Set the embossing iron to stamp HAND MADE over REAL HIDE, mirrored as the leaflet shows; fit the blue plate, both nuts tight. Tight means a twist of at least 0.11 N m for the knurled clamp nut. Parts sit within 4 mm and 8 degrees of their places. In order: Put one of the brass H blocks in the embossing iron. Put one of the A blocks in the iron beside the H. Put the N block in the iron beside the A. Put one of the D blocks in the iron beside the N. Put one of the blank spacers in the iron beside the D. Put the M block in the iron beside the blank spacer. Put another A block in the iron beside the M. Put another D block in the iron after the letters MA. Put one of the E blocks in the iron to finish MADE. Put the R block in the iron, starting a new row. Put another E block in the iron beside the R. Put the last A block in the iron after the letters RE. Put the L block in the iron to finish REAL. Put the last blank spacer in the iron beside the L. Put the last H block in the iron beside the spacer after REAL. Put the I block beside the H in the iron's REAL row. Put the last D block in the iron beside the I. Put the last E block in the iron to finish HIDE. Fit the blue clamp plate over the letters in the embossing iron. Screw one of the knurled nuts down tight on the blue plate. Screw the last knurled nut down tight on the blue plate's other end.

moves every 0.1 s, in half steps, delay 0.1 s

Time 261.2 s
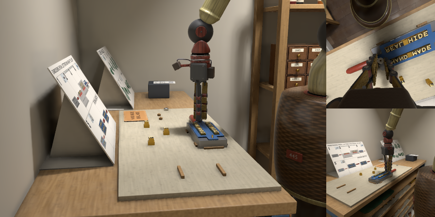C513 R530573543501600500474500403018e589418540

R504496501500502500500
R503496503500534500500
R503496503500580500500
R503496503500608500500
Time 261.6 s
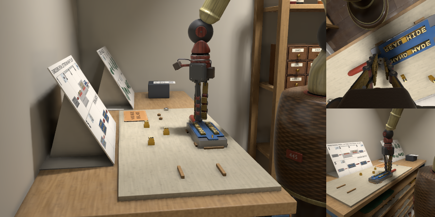C513 R530573543501600500459500409017e589418540

R503496503501616501500
R503496503503618500500
R503496503500618500500
R503496503500616500500
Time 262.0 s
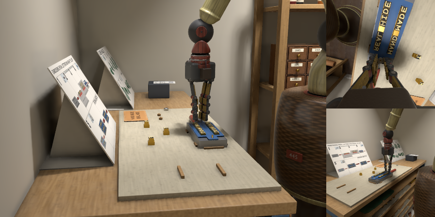C513 R530573543500600500405501469017e589418540

R503496503500616500500
R504496504500618500500
R504496504500618500500
R504496504500618500500
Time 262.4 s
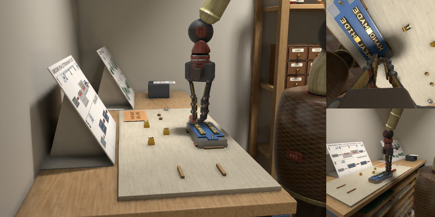C513 R530573543500600500413500550017e589418540

R504496504501618499500
R504496504501618499500
R504496504500616500500
R506496503500616500500
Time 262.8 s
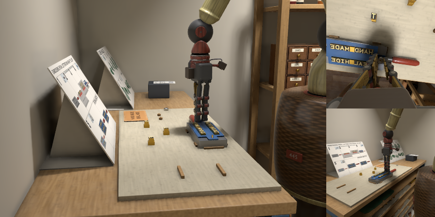C513 R530573543501600500479500598017e589418540

R506496503500618500500
R506496503500618500500
R506496503500618500500
R504496501500618500500
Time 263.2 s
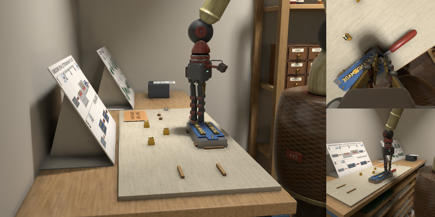C513 R530573543501600500558500581017e589418540

R504496501500618500500
R504496501500616500500
R504496501500616500500
R504496501500618500500
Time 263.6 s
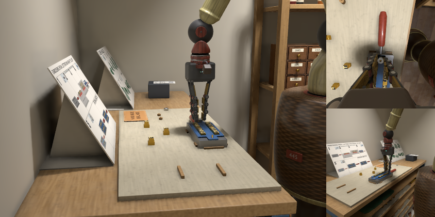C513 R530573543501600500599499511017e589418540

R504496501501618501500
R504496501501618501500
R504496501500618500500
R504496501500618500500
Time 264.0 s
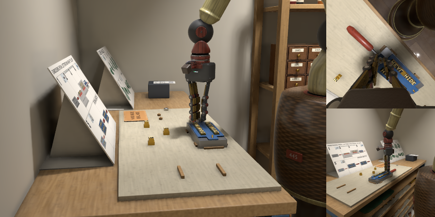C513 R530573543501600500575500433017e589418540

R504496501500616500500
R504496501500584500500
R504496501501540499500
hold
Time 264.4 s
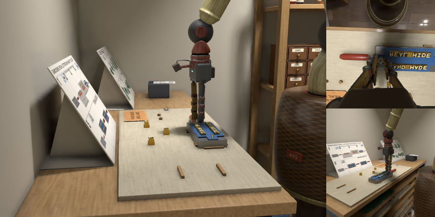C513 R530573543501600500517500401017e589418540

hold
R504496501501500501514
R504496501500500500508
hold
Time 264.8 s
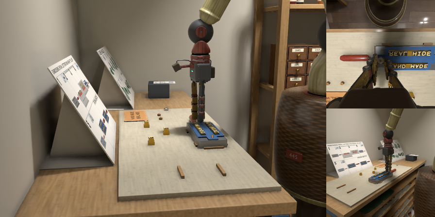C513 R530573543500600500515500401017e589418540

hold
hold
hold
hold
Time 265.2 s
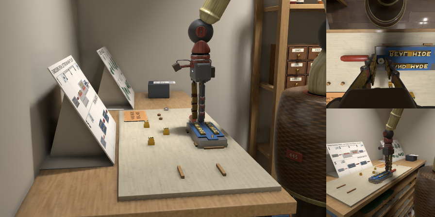C513 R530573543501600500515500401025e589418540

R503494500501468501500
R503492500501422501500
R506492500500392500500
R503494500500384500500
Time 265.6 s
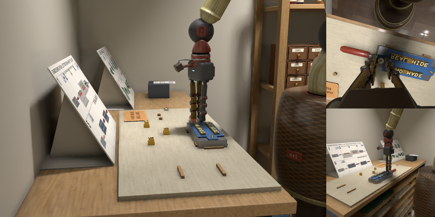C513 R530573543500600501549500413025e590418540

R503496500500384500500
R503496500500384500500
R503496500500386500500
R501496501500386500500
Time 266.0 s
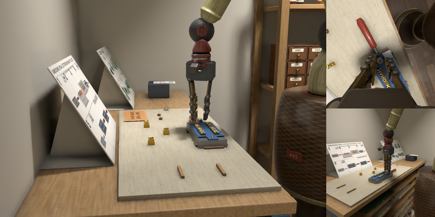C513 R530573543500600500598500479025e590417540

R501496501501384499500
R503498500501384499500
R501498499500384500500
R501496499500384500500
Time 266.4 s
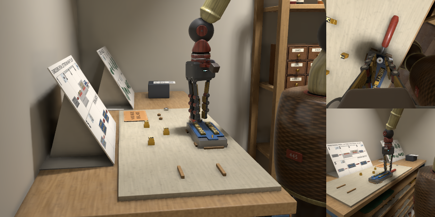C513 R530573543501600501581499559025e590418540

R503496500500384500500
R503496500500386500500
R501498501500386500500
R500496500500384500500
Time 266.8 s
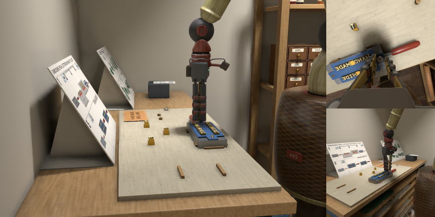C513 R530572543500600500511500599025e590417540

R501498499500384500500
R501500499500386500483
R503502500501418501500
R503500500501462501500
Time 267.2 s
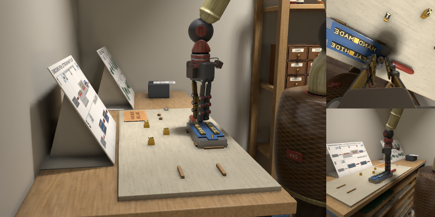C513 R530573543501600500435501576025e589418540

hold
hold
hold
hold
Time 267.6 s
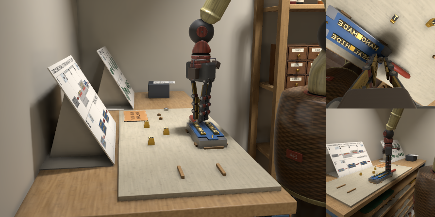C513 R530573543500600500429500570018e589418540

hold
R503496500500502500500
R503496500500534500500
R503496500500578500500
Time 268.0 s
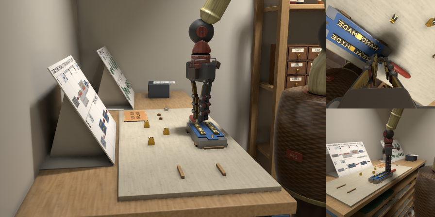C513 R530573543500600500431500572017e589418540

R503496500500606500500
R501496501500614500500
R501496501500616500500
R503496503499616501500
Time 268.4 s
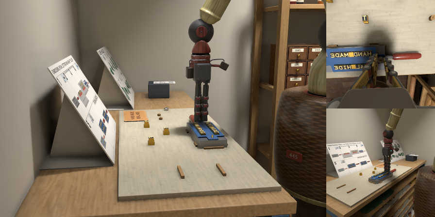C513 R530573543501600500499500600017e589418540

R503496503499616501500
R503496503500616500500
R503496503500616500500
R504496504500616500500
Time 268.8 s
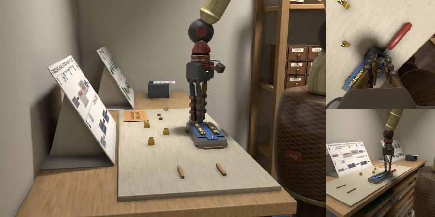C513 R530573543501600500574500567017e589418540

R506496503500616500500
R506496503500614500500
R501496501500462500500
hold
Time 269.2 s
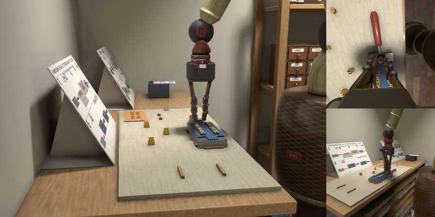C513 R530573543500600499600500498017e590418540

hold
hold
hold
R503498500501526499500
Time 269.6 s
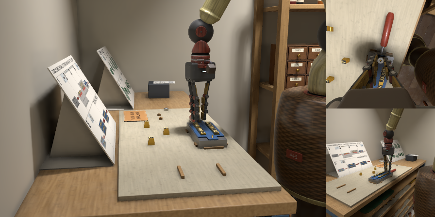C513 R530573543500600499593500537017e589418540

R504500498501552499500
R504500498503566500500
R503500500501566501500
R503500500500544500500
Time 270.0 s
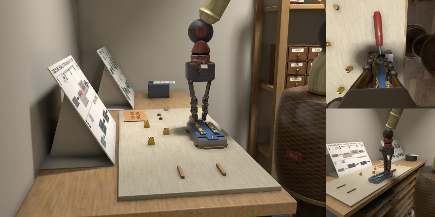C513 R530573543501600501600499503017e589418540

hold
hold
hold
R503500500499540501500
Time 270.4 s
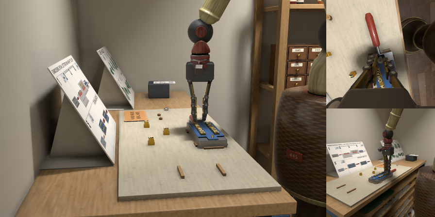C513 R530573543501600500599499490017e589418540

R503502500499578501500
R503502500499596501500
R503502500500592500500
R503500500500560500500
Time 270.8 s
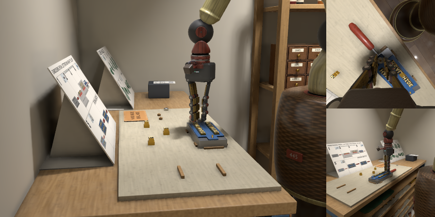C513 R530574543501600500581499442017e589418540

hold
hold
hold
R506500500500504500515
R506500500500502500513
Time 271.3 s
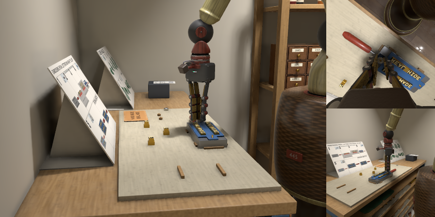C513 R530574543501600500570499429017e589418540

hold
hold
hold
hold
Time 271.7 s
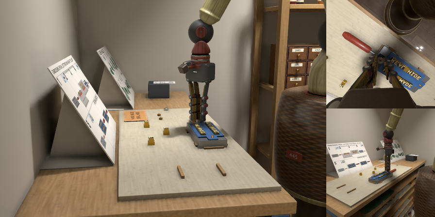C513 R530574543500600500570499428018e589418540

hold
hold
R498488509500494500500
R491470524500480500500
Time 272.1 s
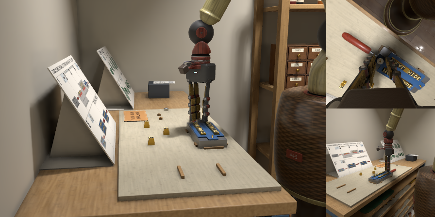C513 R530574543501600500570499428030e589418540

R482462552501456501500
R472470580501430501500
R467484600500416500500
R462492606501412499500
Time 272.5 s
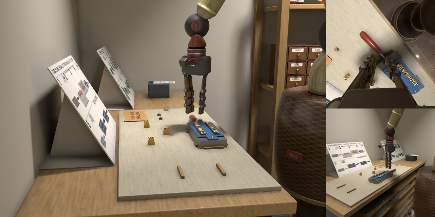C513 R526568553500600500588500452030e590417544

R462496606503410500500
R465496603503410500500
R468496603501410501500
R466496605501410501500
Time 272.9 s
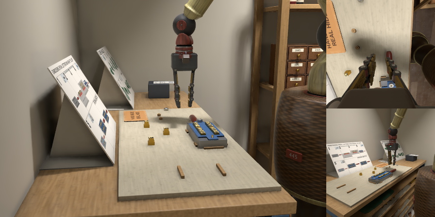C513 R517568575501600499599499515030e584421554

R466496605503410500500
R463496605503410500500
R462498604501410501500
R465506603501410501500
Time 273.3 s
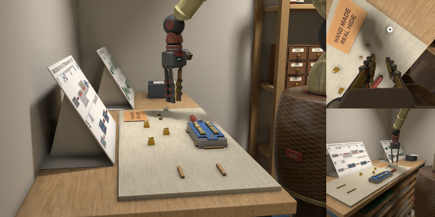C513 R509568597501600499570500572030e578427565

R471514588501422501500
R481526562504444501500
R490524532504470501500
R498512509501488501500
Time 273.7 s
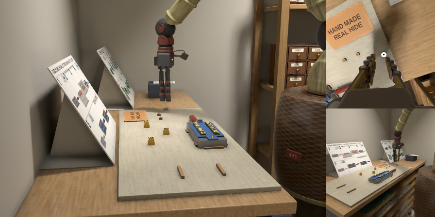C513 R502571615501600499522501598030e572435576

hold
R504496498501500501500
hold
R503504500
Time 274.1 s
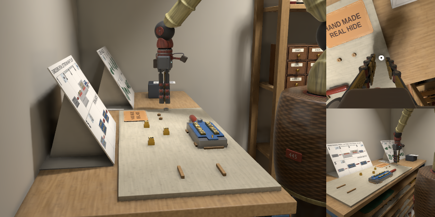C513 R501573617501600500517500599030e571436577

R507518501
R509528502
R507528501
R503520500501500501500
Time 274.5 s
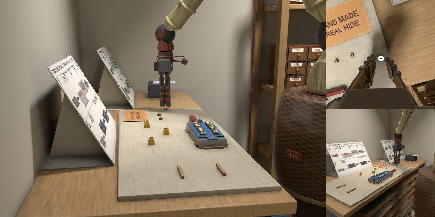C513 R502577617501600500517500599030e570438577

R501514499
R501506499501500501484
hold
hold
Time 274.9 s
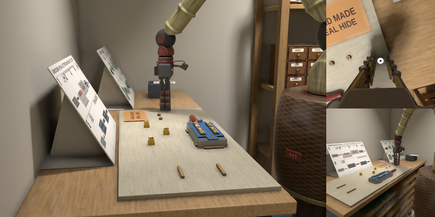C513 R502581617501600500517499599030e568440578

hold
hold
hold
hold
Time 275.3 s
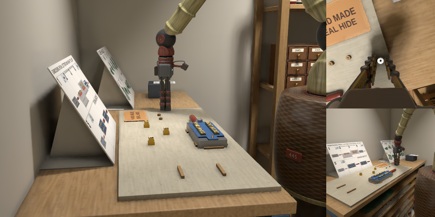C513 R502581617500600501517499599021e569440578

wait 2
R503496500500500500495
R503486500
R504468498
R505448488500492500500
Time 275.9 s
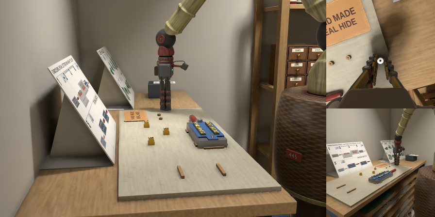C513 R502580617501600501517499599017e569440578

R510438471500476500500
R516444441500452500500
R524464408499426499500
R529482388499410499500
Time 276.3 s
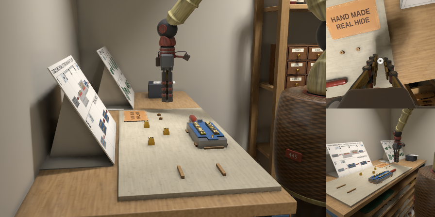C513 R504570611500600501499499600017e574432572

R532494383499404499500
R532496383499404499500
R533498384499404499500
R532496385499404499500
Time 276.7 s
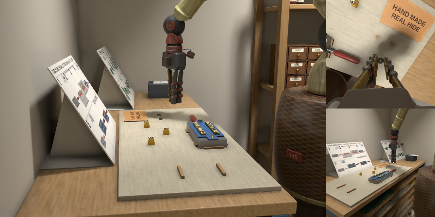C513 R510568587500600501436499577017e579425560

R532498385499404499500
R530498384499404499500
R532498383499402499500
R532496383499402499500
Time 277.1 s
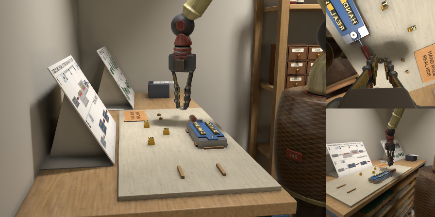C513 R517568564500600501402500518017e584420548

R532496383499404499500
R530496381496404499500
R530498381496404499500
R530498384497404500500
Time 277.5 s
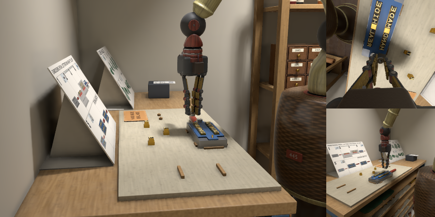C513 R524568539500600502414501449017e589417537

R532498383499404499500
R532498383497404497500
R532502383497404497500
R527508400496416499500
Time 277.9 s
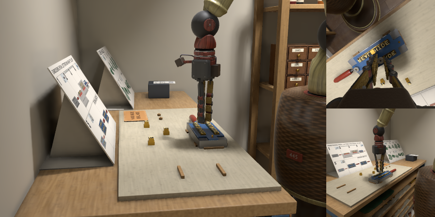C513 R531568515500600502467502406017e593416527

R520514428497440500500
R510514460497468500500
R502506486497488500500
hold
